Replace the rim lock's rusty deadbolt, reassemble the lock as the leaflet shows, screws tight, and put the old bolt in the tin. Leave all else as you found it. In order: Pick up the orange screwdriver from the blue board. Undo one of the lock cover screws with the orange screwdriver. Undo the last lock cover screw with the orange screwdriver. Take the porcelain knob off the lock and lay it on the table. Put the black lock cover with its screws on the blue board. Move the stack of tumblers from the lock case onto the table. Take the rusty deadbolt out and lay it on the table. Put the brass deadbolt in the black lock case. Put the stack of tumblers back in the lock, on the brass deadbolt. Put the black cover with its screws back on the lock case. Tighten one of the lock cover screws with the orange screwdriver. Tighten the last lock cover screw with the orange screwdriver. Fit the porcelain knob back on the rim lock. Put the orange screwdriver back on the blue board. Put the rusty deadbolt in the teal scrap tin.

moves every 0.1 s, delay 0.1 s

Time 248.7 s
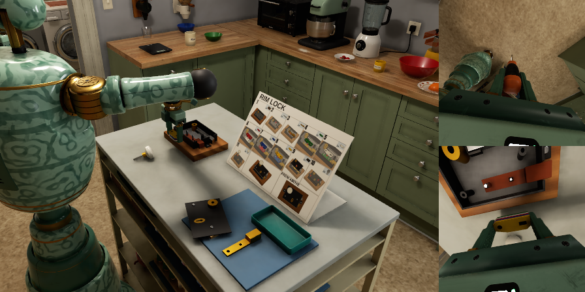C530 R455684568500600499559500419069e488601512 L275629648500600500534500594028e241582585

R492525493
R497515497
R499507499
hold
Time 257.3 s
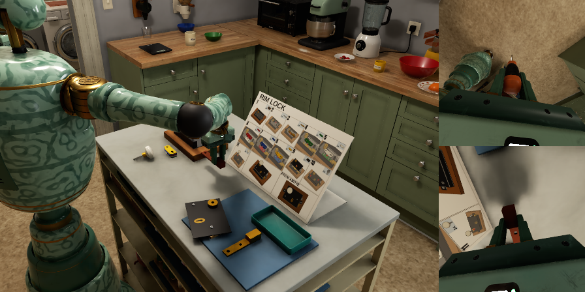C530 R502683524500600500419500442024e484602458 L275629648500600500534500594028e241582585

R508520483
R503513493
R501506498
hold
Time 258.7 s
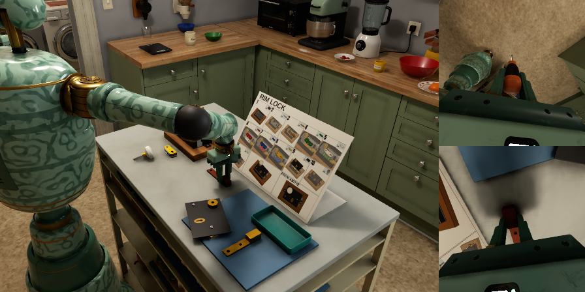C530 R505693518500600499418500442024e484603459 L275629648500600500534500594028e241582585

hold
hold
R500499500500500500511
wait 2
R500500499
hold
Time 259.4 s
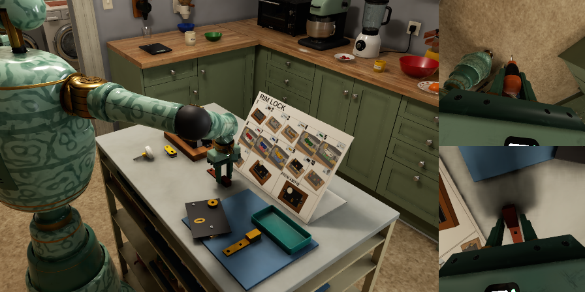C530 R505693518500600499418500442035e484603459 L275629648500600500534500594028e241582585

hold
R499499499
R499495499
R500490500
R500485500
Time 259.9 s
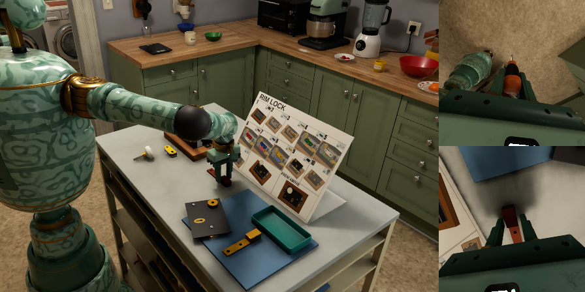C530 R505691518501600499418500442035e484603457 L275629648500600500534500594028e241582585

R500482499500501500500
R500483498500506500500
R501485494500513500503
R503486488500524500500
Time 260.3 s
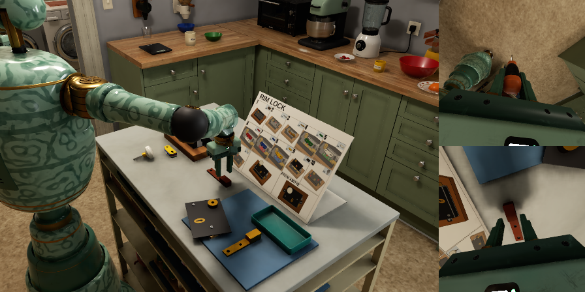C530 R505683517501600499413500451038e482602454 L275629648500600500534500594028e241582585

R505486482500534500500
R506488479500540500500
R506490478500542500500e490502483
R506492477500542500500e488505482
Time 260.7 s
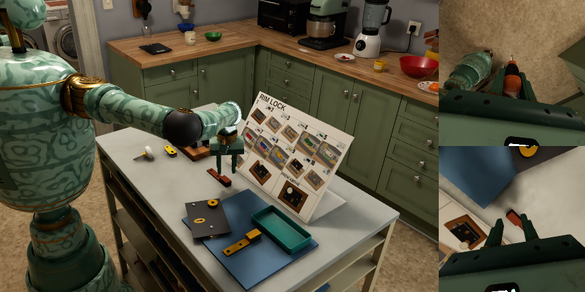C530 R507678508501600499400501507038e478602446 L275629648500600500534500594028e241582585

R506493477500542500500e489504485
R506494477500541500500e488503484
R506495476500541500500e489503487
R506496476500542500500e489504487
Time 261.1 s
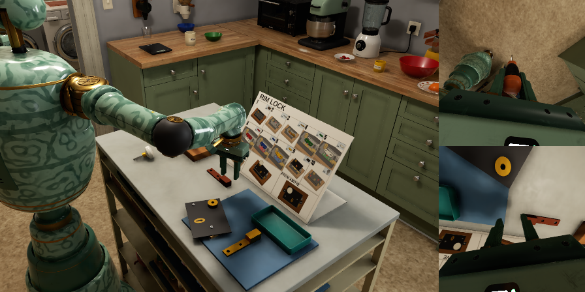C530 R510675498500600499424501565038e472603439 L275629648500600500534500594028e241582585

R507496476500542500500e489505488
R507497476500542500500e489505489
R506497476500543500500e489506489
R506497476500542500500e489506490
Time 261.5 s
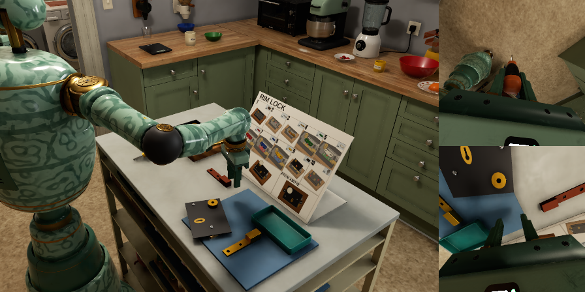C530 R513674488500600499479501598038e467606434 L275629648500600500534500594028e241582585

R507498475500542500500e490506491
R507499475500542501500e491507492
R507499476500542500500e490508494
R506499476500542500500e490508493
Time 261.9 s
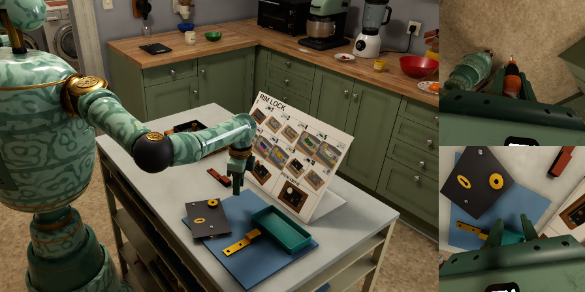C530 R516673477500600500542500591038e462609430 L275629648500600500534500594028e241582585

R506500476500542500500e492509495
R507501476500541500500e491510495
R506501476500542501500e492510496
R506502476500542501500e493509497
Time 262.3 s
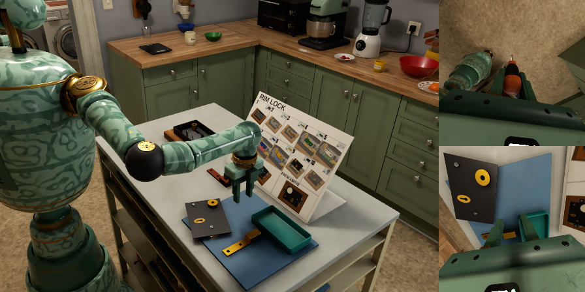C530 R519673466499600500588501547038e459613428 L275629648500600500534500594028e241582585

R507502476500542500500e494510498
R507503476500542500500e495511499
R506505476500542500500e495510499
R506506478500541500500e497512501
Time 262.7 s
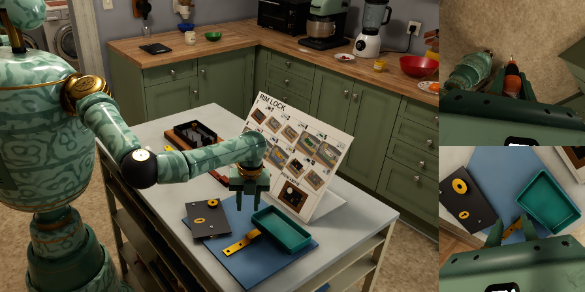C530 R522675456500600501599500484038e456618427 L275629648500600500534500594028e241582585

R506508478500542501500e497509501
R505511482500541501500e499505501
R504512487499537500500e499505501
R502510492500528500500e499502500
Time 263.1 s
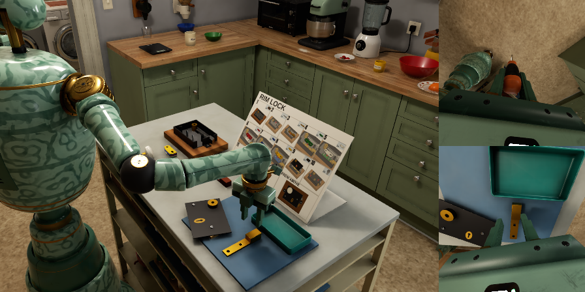C530 R524680448500600500572501430038e455621428 L275629648500600500534500594028e241582585

R501506497500518500500
R500503499500508500500
R500501500500502500500
hold
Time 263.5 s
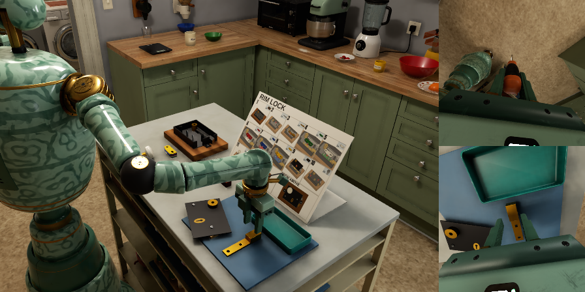C530 R524682447500600501559501419038e455621428 L275629648500600500534500594028e241582585

hold
R498501497
R497505495499500501500
R498513496
R499519499
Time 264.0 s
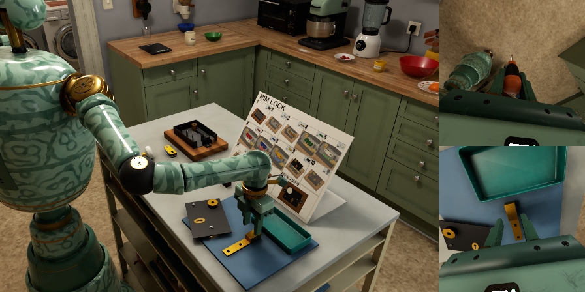C530 R524683446499600500559500419038e455622428 L275629648500600500534500594028e241582585

R500519500
R500515500
R500508499
hold
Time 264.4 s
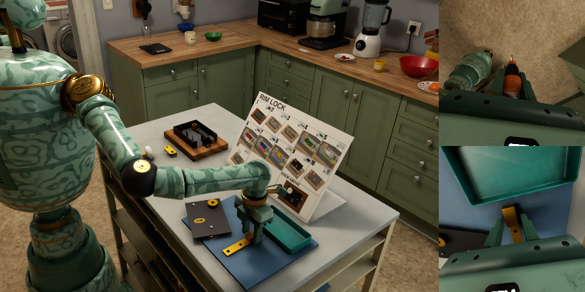C530 R523691446499600500559501419038e455625429 L275629648500600500534500594028e241582585

hold
R499499500500500500463
hold
R500500500
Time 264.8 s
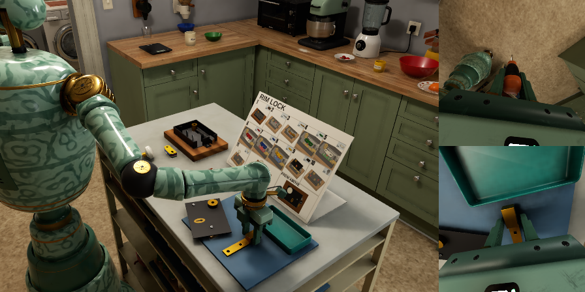C530 R523691446499600500559501419024e455625429 L275629648500600500534500594028e241582585

hold
hold
hold
R500494500
R499488501500499500500
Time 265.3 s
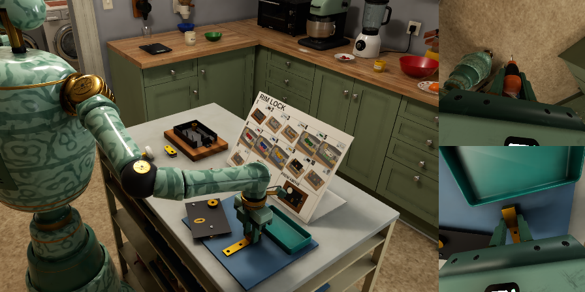C530 R523690446499600500559501419024e455625429 L275629648500600500534500594028e241582585

R494483506500493500500
R488481512500486500500e494492493
R482481521500476500500e493490492
R478483529500466500500e494487492
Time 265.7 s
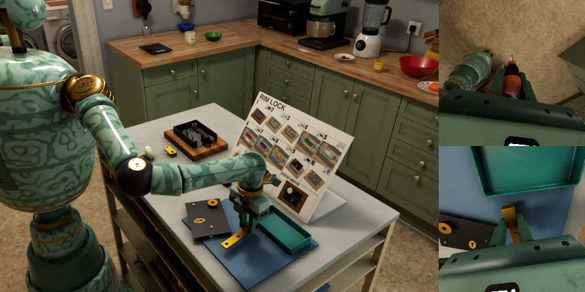C530 R519683451499600499575500433024e452621426 L275629648500600500534500594028e241582585

R477486533500460501500e496488494
R477488535501458501500
R477490536501458501500
R478491537500457501500
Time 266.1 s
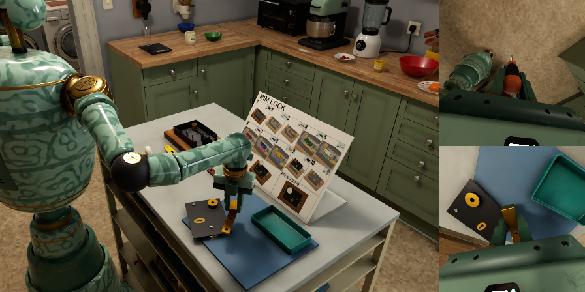C530 R509678466499600499599501489024e452615424 L275629648500600500534500594028e241582585

R479491538500457500500e510489504
R480492539501457500500
R481492539501457501500
R481493539501458501500
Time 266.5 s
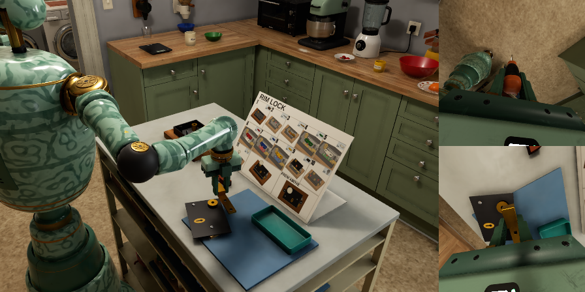C530 R500674483499600499585502552024e458609426 L275629648500600500534500594028e241582585

R482494540501458500500e521492515
R483494540501457500500e522494519
R484494540501457500500e525494523
R485495540500458500500e525493525
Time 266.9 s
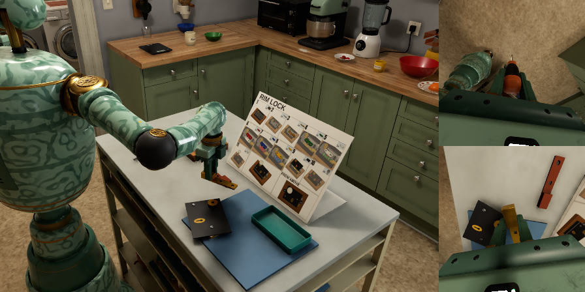C530 R492672500499600499536502593024e468606434 L275629648500600500534500594028e241582585

R486495540500459500500
R487495541501458500500
R488496542501458500500
R488497542501458500500
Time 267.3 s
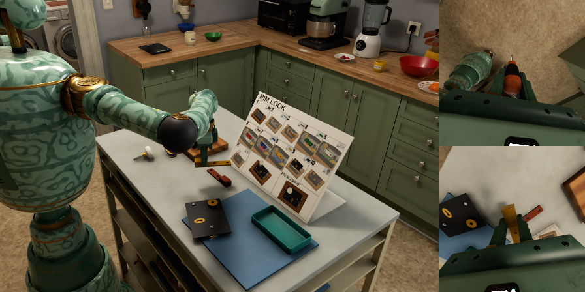C530 R486671518499600498472501596024e479602449 L275629648500600500534500594028e241582585

R489497541501458500500
R491497542501458500500
R491498542501458500500
R492498542501458500500
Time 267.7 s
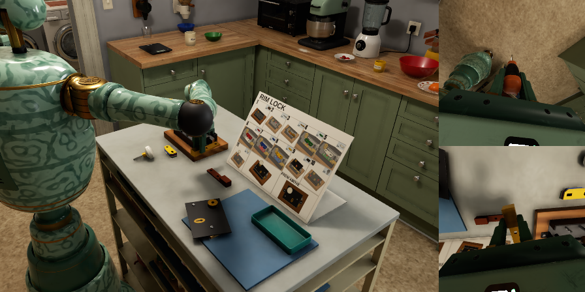C530 R482670537500600499420501560024e487602467 L275629648500600500534500594028e241582585

R493499542501458499500e511495544
R494500543501458499500
R497501543501458499500
R497504541501459500500
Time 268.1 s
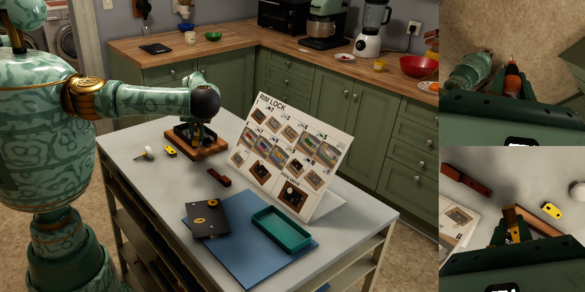C530 R480671556501600499400501499024e491600487 L275629648500600500534500594028e241582585

R498506537501460500500
R500508530501463500500
R501509518501472500500
R501508508501482500500
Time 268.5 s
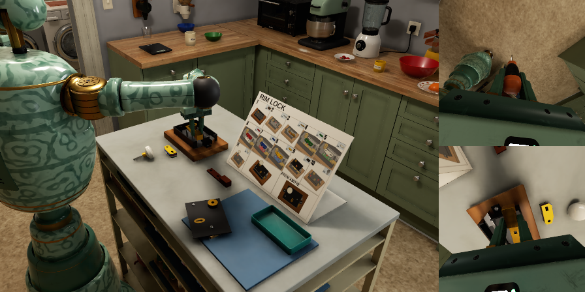C530 R479675569501600499415500448024e490600501 L275629648500600500534500594028e241582585

R501504502501491500500
R501500500
hold
hold
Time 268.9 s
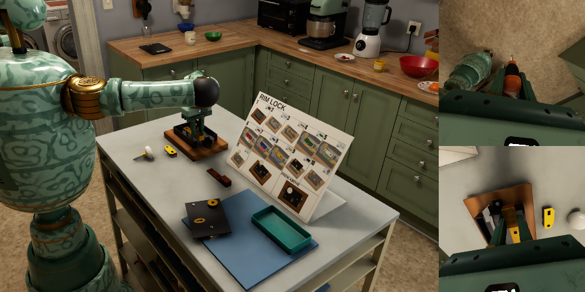C530 R480676570501600500419500441024e490600502 L275629648500600500534500594028e241582585

hold
R500499499500501500500
hold
R500501500
R500503500
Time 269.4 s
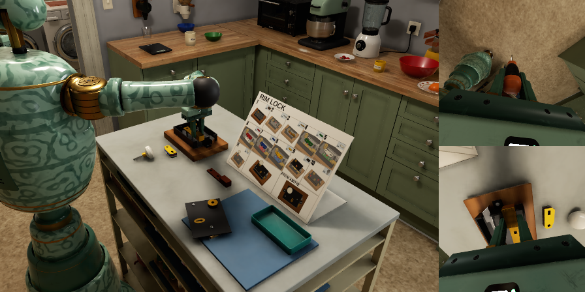C530 R480677570501600500419500442024e490601502 L275629648500600500534500594028e241582585

R499505499
R499505499
R500504500
R500504500
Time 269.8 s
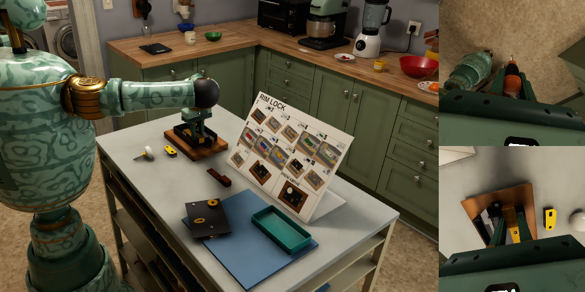C530 R480679570501600500419500442024e490602503 L275629648500600500534500594028e241582585

R500504500
R500504499
R500504499
R500505500
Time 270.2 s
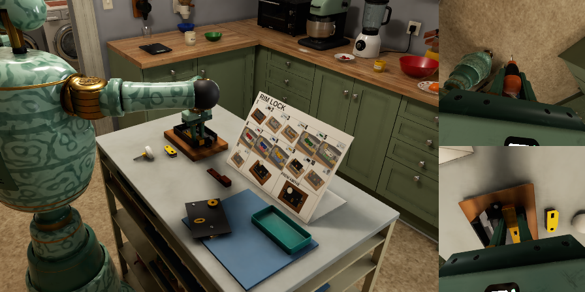C530 R480682570501600500419500442024e490603503 L275629648500600500534500594028e241582585

R500504500
R499504500
R499504499
R500505499
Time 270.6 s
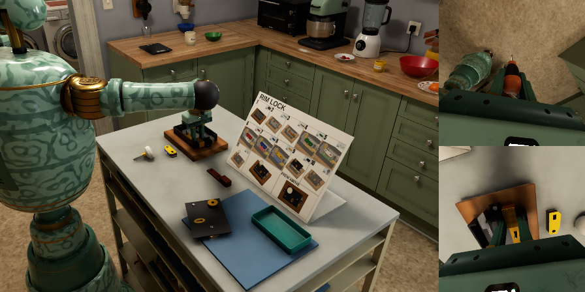C530 R479684570501600500419500442024e490604504 L275629648500600500534500594028e241582585

R500504500
R500499500
hold
hold
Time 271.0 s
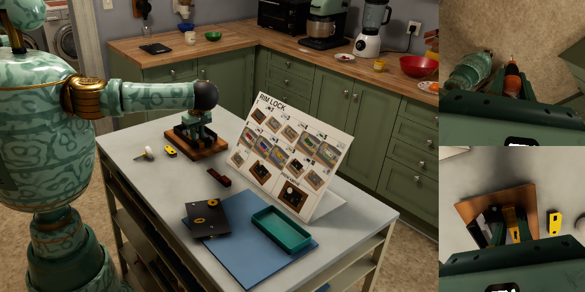C530 R480685570501600500419500442024e489604504 L275629648500600500534500594028e241582585

hold
hold
hold
R500499499500500500510
R500500499500500500505
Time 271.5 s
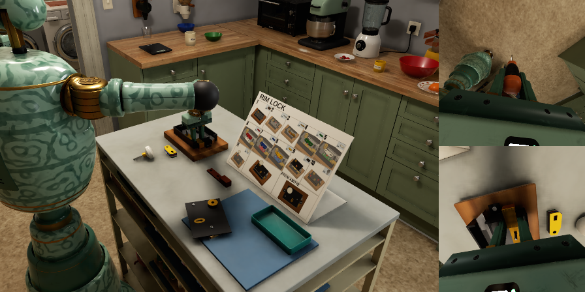C530 R480685570501600500419500442024e489604504 L275629648500600500534500594028e241582585

hold
R499499500
R500499500
hold
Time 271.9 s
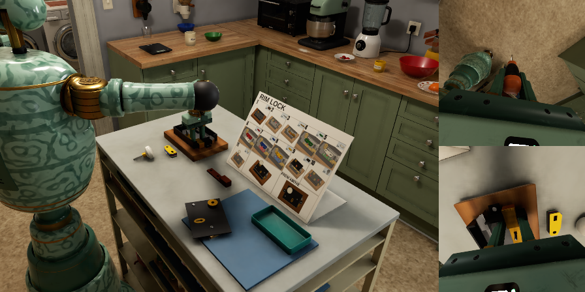C530 R480685570501600500419500442029e489604504 L275629648500600500534500594028e241582585

R500500499
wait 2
R500495500
R500489500
R499484499
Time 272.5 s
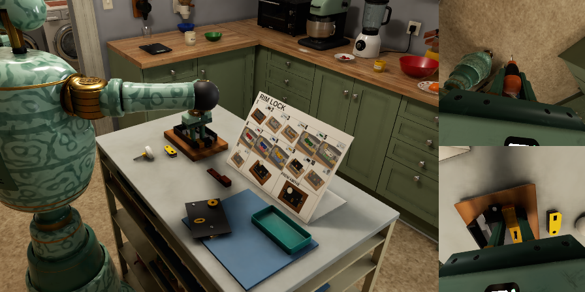C530 R480683570501600500419500442029e490603503 L275629648500600500534500594028e241582585

R499482499500499500500
R496479499500494500500
R491477498500486500540
R479480497500474500540
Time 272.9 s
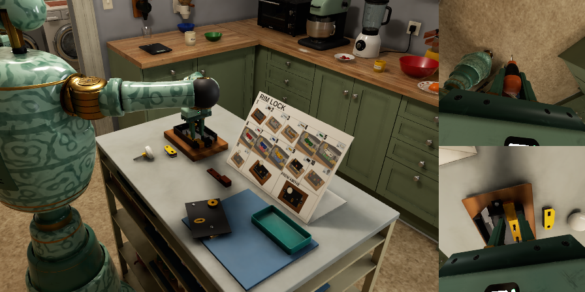C530 R478675570501600500423501436029e490599501 L275629648500600500534500594028e241582585

R468486495499463500536
R463498494499457500500
R462511495500455500500
R466522495500455501500
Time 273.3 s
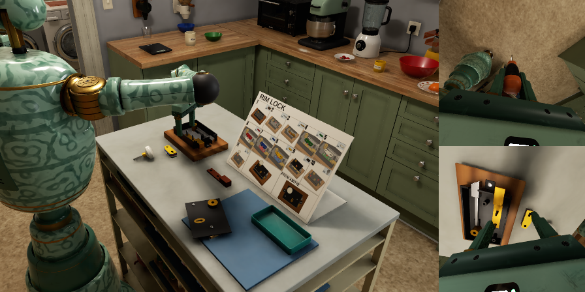C530 R464671568501600500470500405079e489598504 L275629648500600500534500594028e241582585

R472529495500455501500
R479530497500457501500e497505515
R485528498500460501500
R492520499500470500500
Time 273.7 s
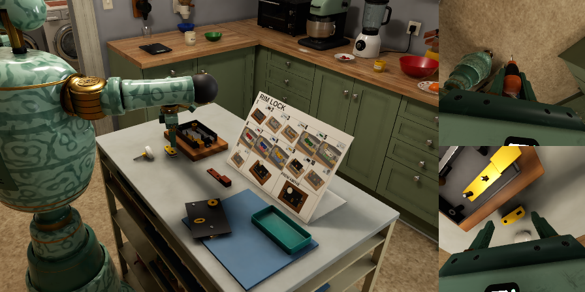C530 R453684566500600500536500407079e488601511 L275629648500600500534500594028e241582585

R497512499501481500500
R499505499501491500500
hold
hold
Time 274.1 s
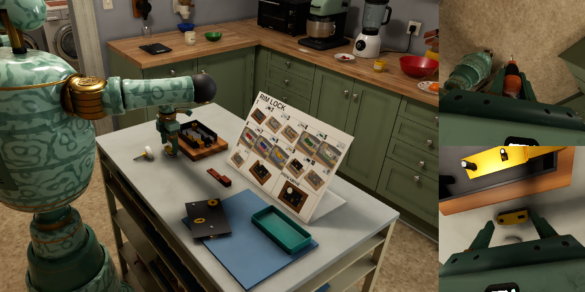C530 R452689566500600500558500419079e488602512 L275629648500600500534500594028e241582585

hold
R500502500
R500504499
R500507499
R500509500
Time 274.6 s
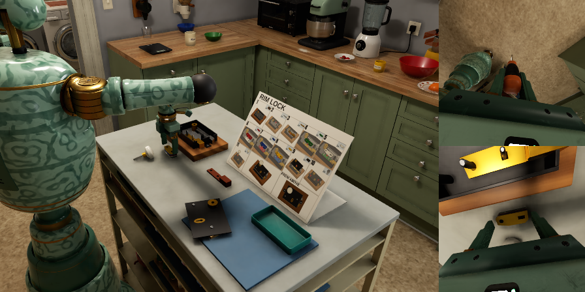C530 R452690566500600500558500419079e487603512 L275629648500600500534500594028e241582585

R500509500
R500507499
hold
R500501500
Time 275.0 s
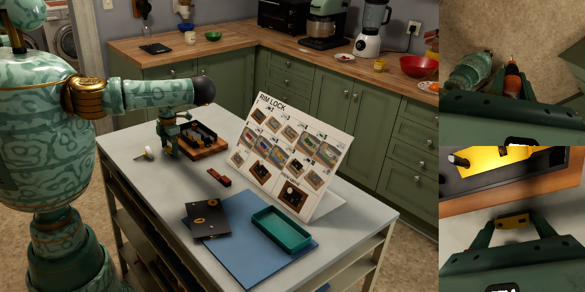C530 R452694566500600500558500419079e487604513 L275629648500600500534500594028e241582585

R500500500
hold
hold
R500502499
R500504500
